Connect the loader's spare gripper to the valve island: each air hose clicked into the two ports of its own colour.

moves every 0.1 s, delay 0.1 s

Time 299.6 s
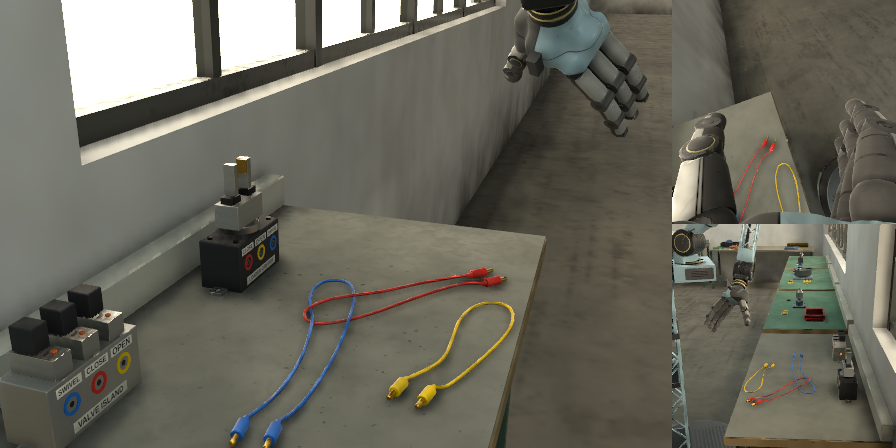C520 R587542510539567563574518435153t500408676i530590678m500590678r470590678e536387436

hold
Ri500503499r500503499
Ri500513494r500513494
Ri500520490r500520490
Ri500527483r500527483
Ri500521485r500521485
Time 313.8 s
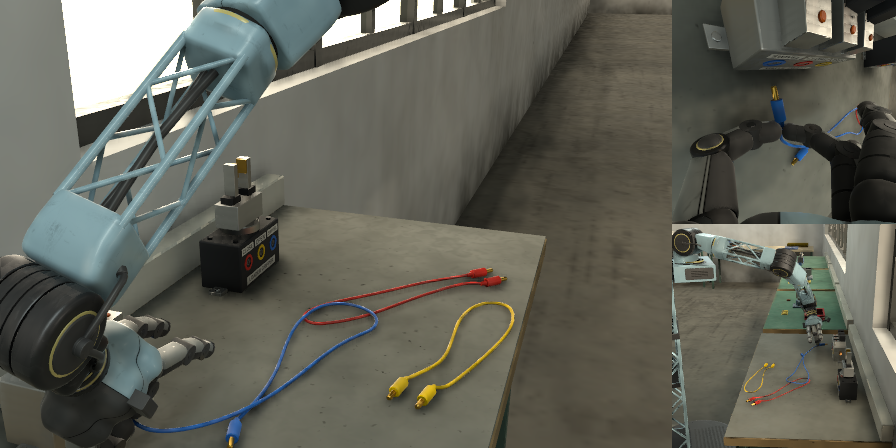C520 R444616419503576565545441567000t500485659i530603672m500508659r470602672e503494441

R492502508
R491502509
R493501506
R495500504
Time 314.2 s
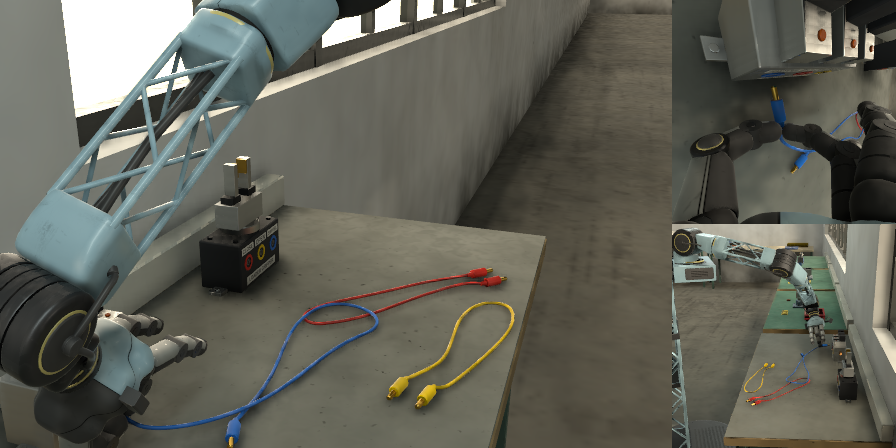C520 R440617422503576565545441567000t500485659i530603672m500508659r470602672e503494441

R497500502
R498500501
hold
R500500500
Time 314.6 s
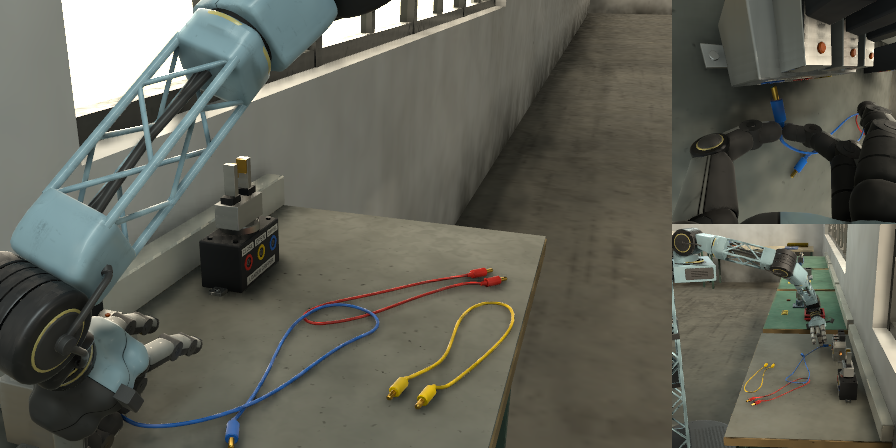C520 R439617423503576565545441567000t500485659i530603672m500508659r470602672e503494441

hold
R500500500
R497500501
R495499502
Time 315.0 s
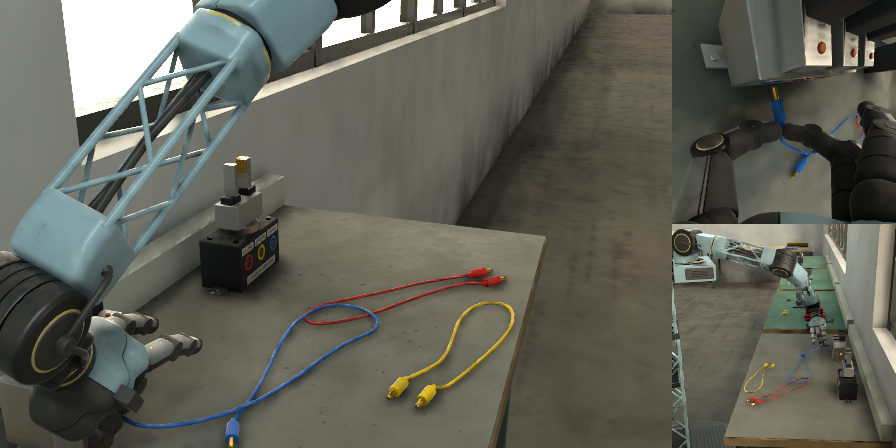C520 R439617423503576565545441567000t500485659i530603672m500508659r470602672e503494441

R495499502
R496500501
hold
hold
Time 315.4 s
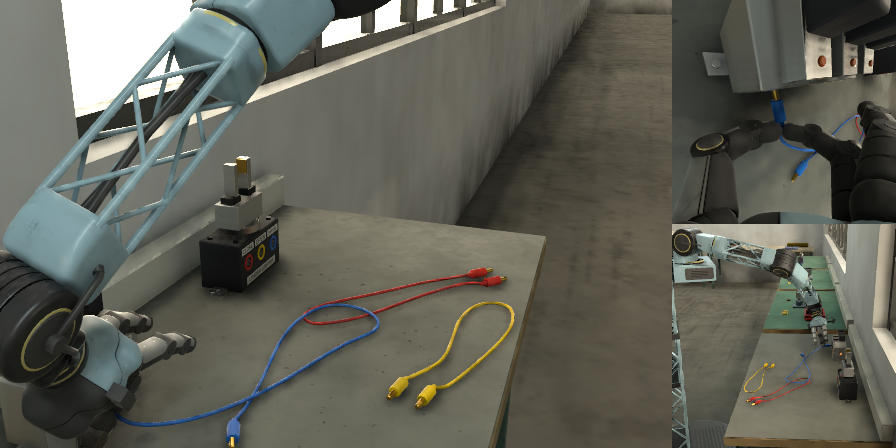C520 R437617424503576565545441567000t500485659i530603672m500508659r470602672e503494440

Ri500499501m500495498r500499501
Rt500505497i500496502m500494497r500496502
R499499500499501500500i500495503m500492496r500495503
R498498497496505499500t500506496i500495502r500495503
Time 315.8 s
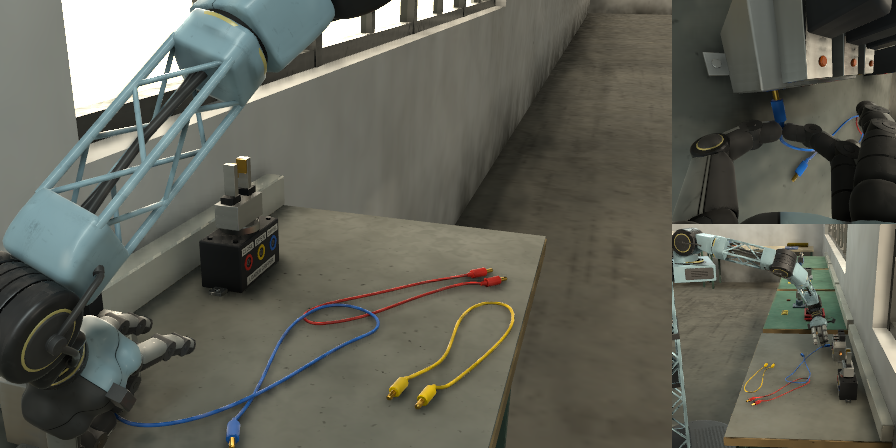C520 R437617424503576565545441567000t500485659i530600674m500508660r470600674e503494440

R497497496493509498500t500507496i500496502m500490495r500496502
R497497497492507500500i500497501r500497501
R498498500493502503500
R500499501494499505500r500499500
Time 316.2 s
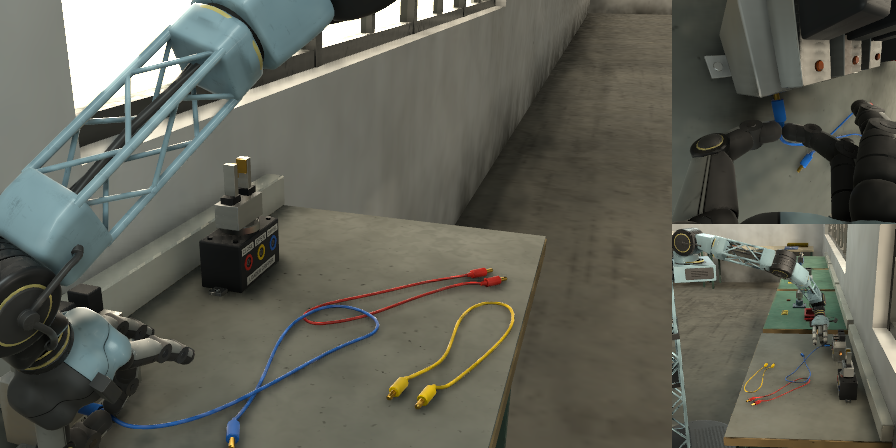C520 R437616422509581557551447568000t500485659i530596676m500507660r470595676e504495441

R500499501494498505500
R499500500494498505500
R500500501494499505500
R500499501494499506500
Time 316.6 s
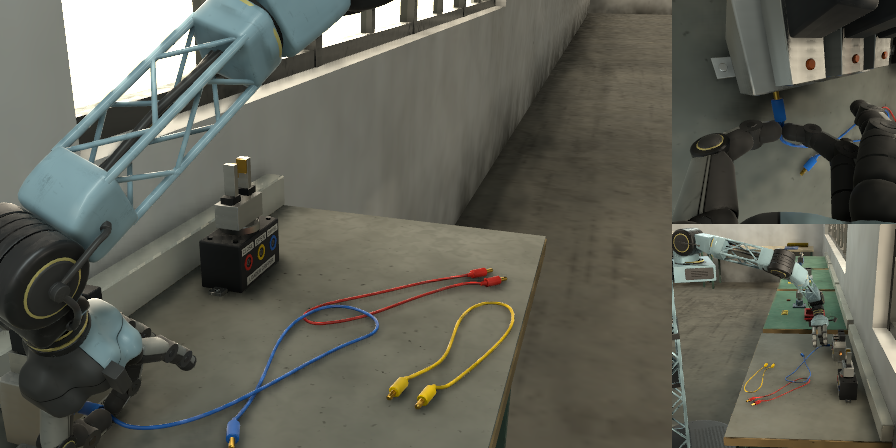C520 R437617422502586551552456573000t500485659i530595676m500507660r470594676e508493448

R500499501494498506500e514500520
R499499501494498505500
R500500501494498505500
R499500501493498505500
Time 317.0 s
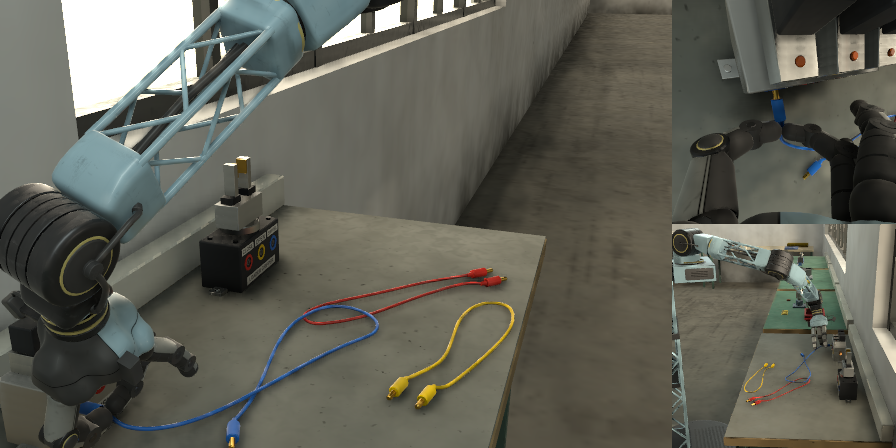C520 R437617423494590543554466577000t500485659i530595676m500507660r470595676e513493456

R499499501493498506500
R500499501494499506500
R499499501494499505500
R499500501494498505500
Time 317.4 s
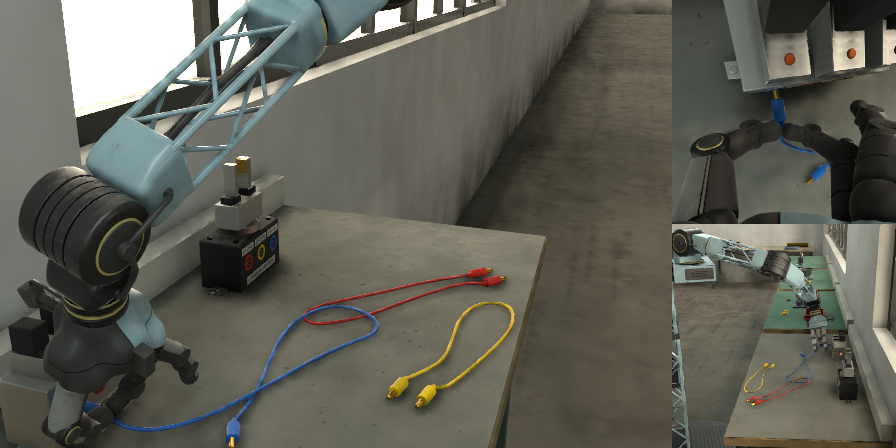C520 R437617423486593535554477581000t500485659i530595676m500507660r470595676e519492463

R499500501494498505500
R500500502494498506500
R499500501494498506500
R499500501494498506500
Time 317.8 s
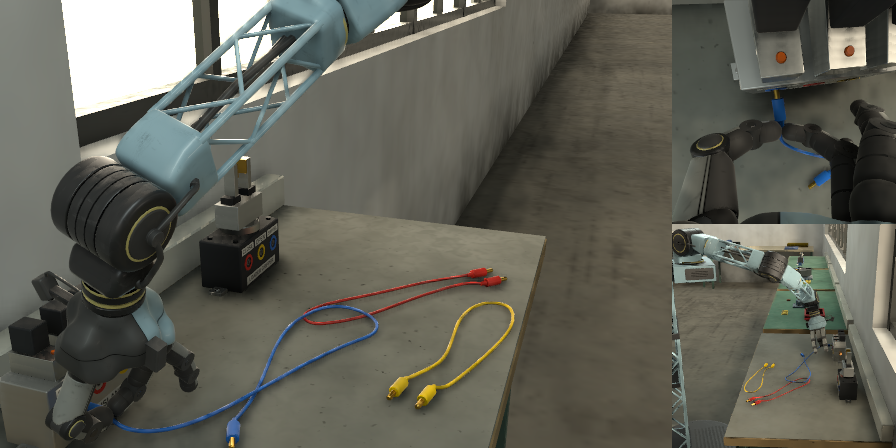C520 R437617423479594527553488584000t500485659i530595676m500507660r470595676e524493469

R499499501494499505500
R497499502496499503500
R494499503
R490499503
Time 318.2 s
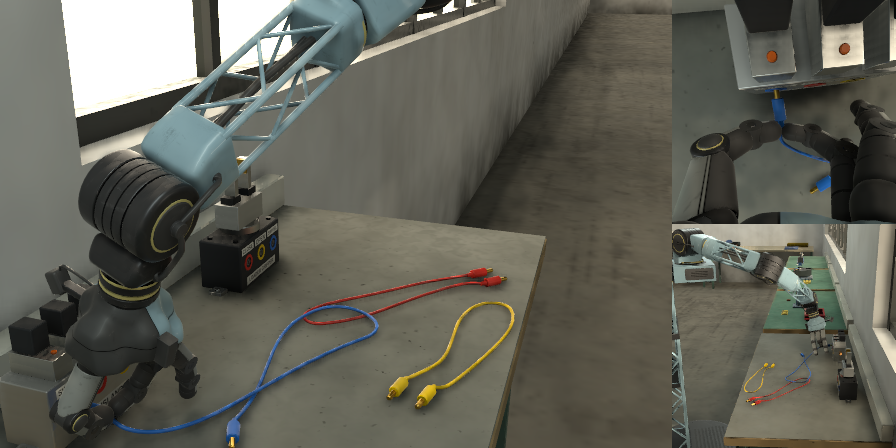C520 R437617423474594520552496586000t500485659i530595676m500507660r470595676e530494473

R487499504e498503497
R487499505
R485498507
R482498508
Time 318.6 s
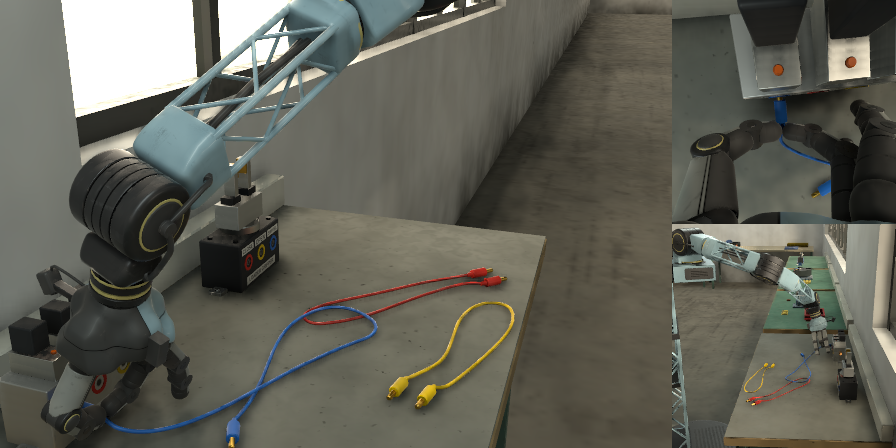C520 R435617423474595519551496586000t500485659i530595676m500508660r470595676e529495473

R480498510
R480497511
R482497512
R486497510
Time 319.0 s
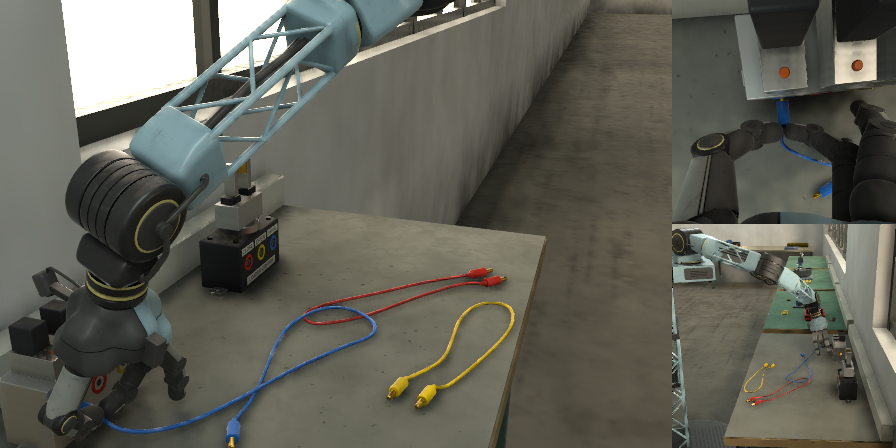C520 R434617422474595519550496586000t500487657i530595676m500510660r470595676e529495472

R491497508
R494497507
R497498506
R498498505
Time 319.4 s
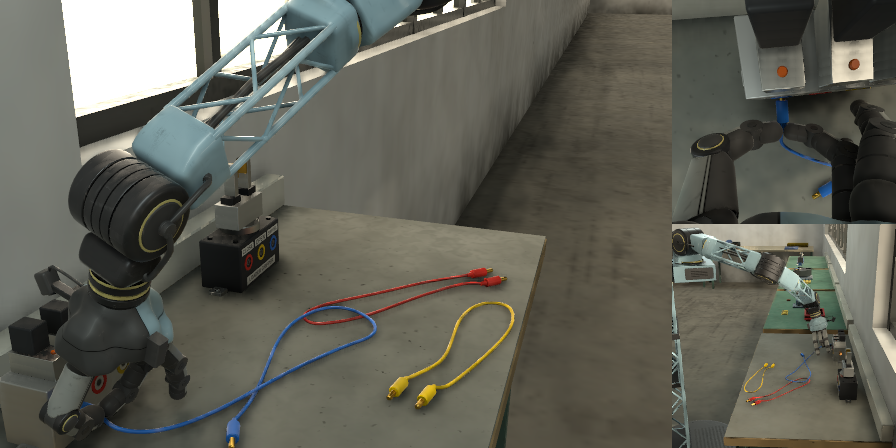C520 R434617423473594519551497586000t500486658i530595676m500509660r470595676e529494472

R498499504
R498499504
hold
hold
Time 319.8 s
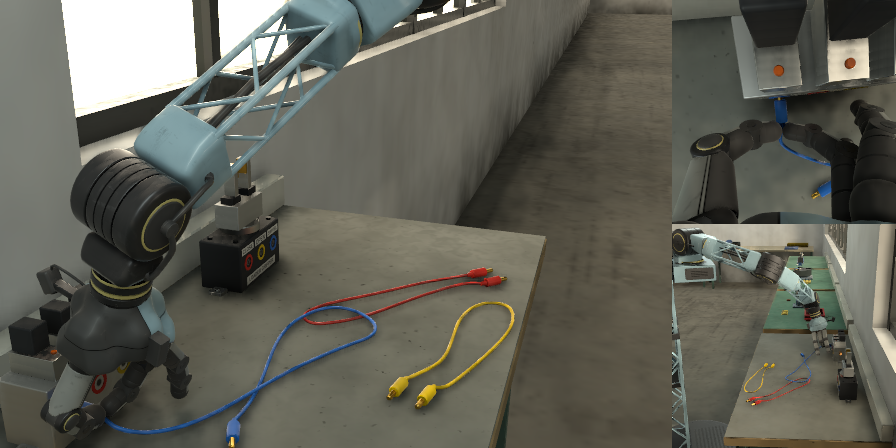C520 R435617423473594520551497586000t500485659i530595676m500508660r470595676e529494473

R498499503
hold
hold
R499499501
R500500500501501500500t500505496i500506497m500493495r500507497
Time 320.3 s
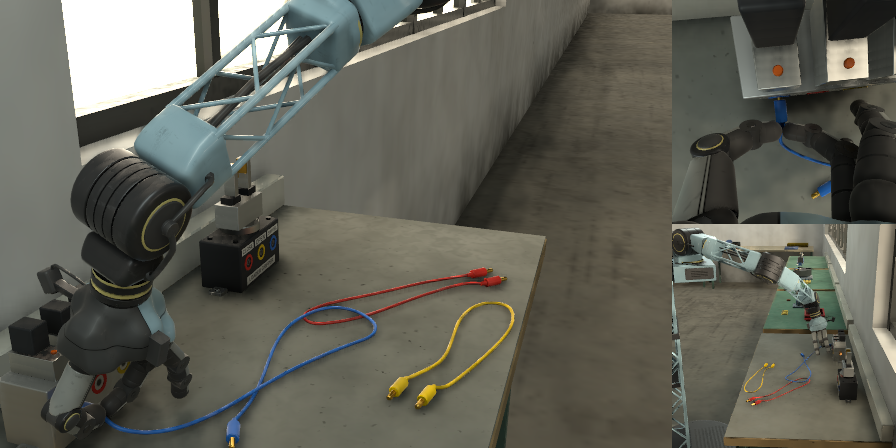C520 R435617423473594520551497586000t500485659i530595676m500508660r470595676e529494473

R500501500507499499500t500500498i500517491m500501498r500520489e491500492
R501501500513497498500t500496499i500522487m500508500r500522487
R500500499517496498500t500496499i500521485m500509500r500522485
R500500499517496498500t500496500i500514489m500508501
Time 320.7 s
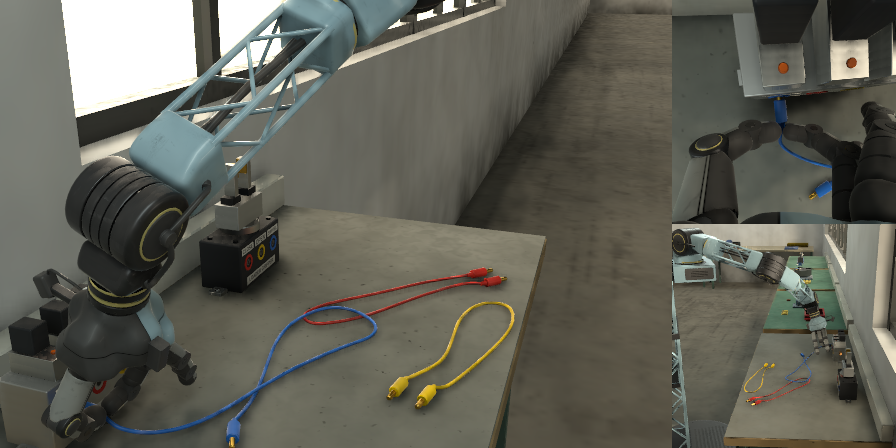C520 R435617423474593527549489586003t500484658i530610668m500510659r470611667e526493470

R500500499517496498500t500496500i500508493m500503500r500507494
R500500500517496498500e475499472
R499500499518496498500t500499501
R500501499517496498500
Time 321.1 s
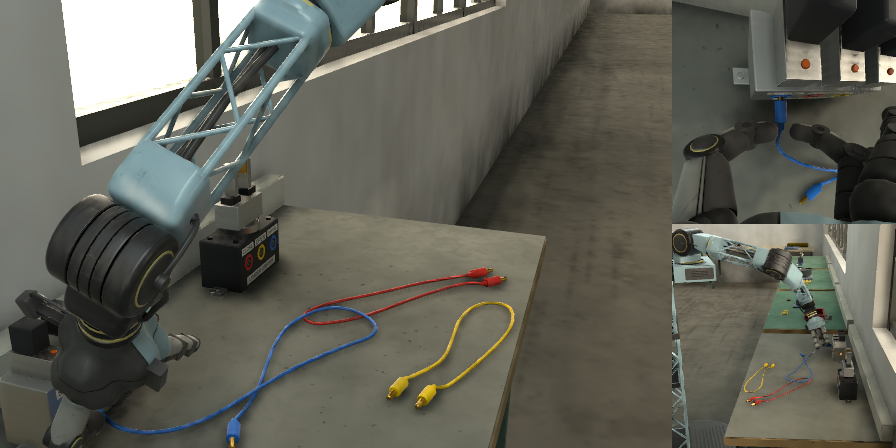C520 R435617423474584547544467584014t500480657i530624657m500517660r470624658e515491459

R500500499511498498500t500501500
Rt500501500
hold
R500500500500500500500t500502500m500499500
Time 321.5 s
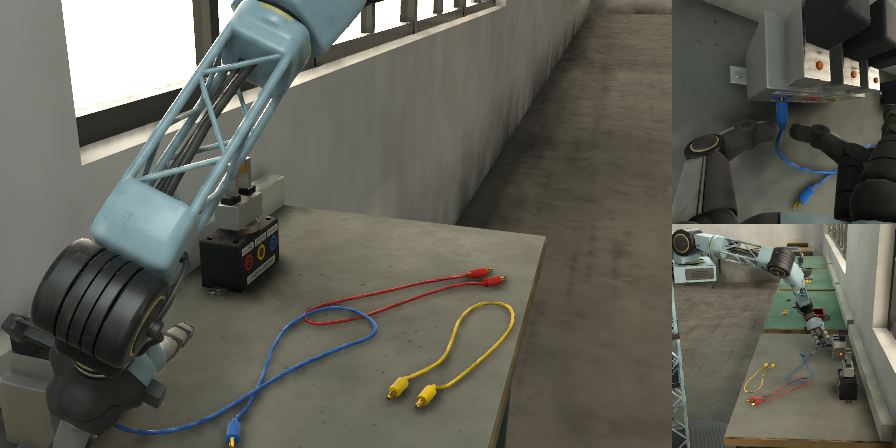C520 R435617423474577559540453579014t500480658i530624657m500517660r470624657e509491451

Rt500505500m500495500
hold
Rt500501500m500495500
Rt500498500m500495500
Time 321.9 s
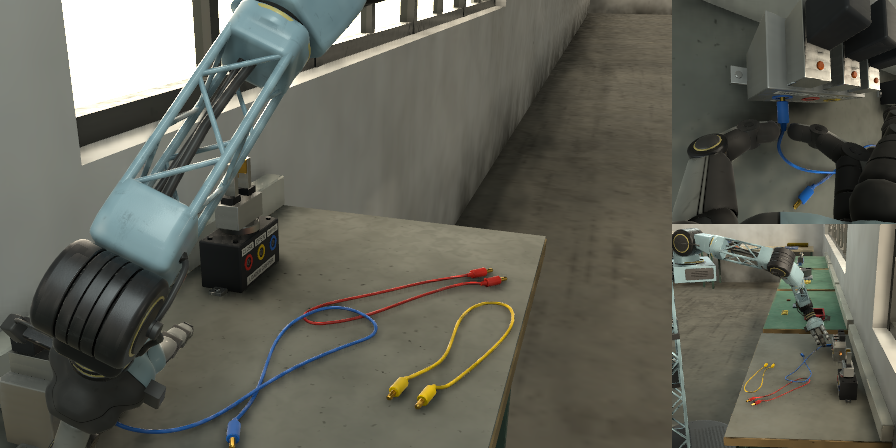C520 R434617423474577559540453579007t500483658i530624657m500514660r470624657e509491451

Rt500501499m500498499
Rt500505497i500497503m500494496r500495504
Rt500509495i500494505m500490493r500493506
Rt500511495i500493506m500486492r500492506
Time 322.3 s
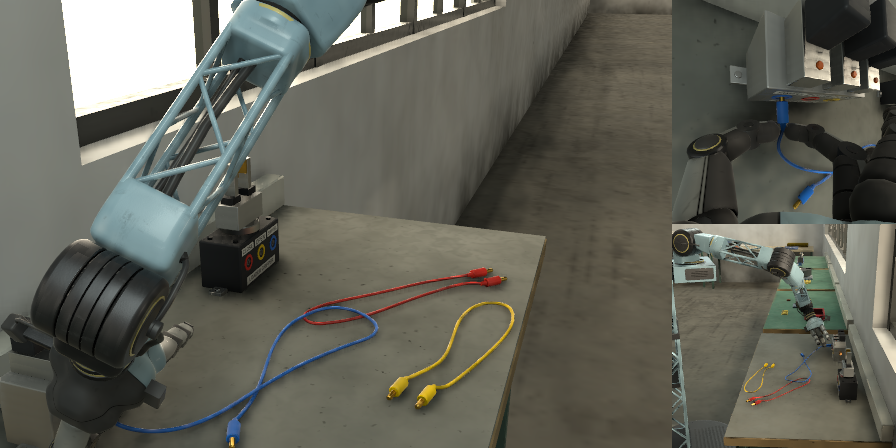C520 R435617423474577559540453579005t500483658i530624657m500511659r470623658e509491451

R496500502i500492506r500492506
R492500503t500511494i500492506r500492506
R489499505i500492506r500492505
R485498506i500492505m500486493r500492505
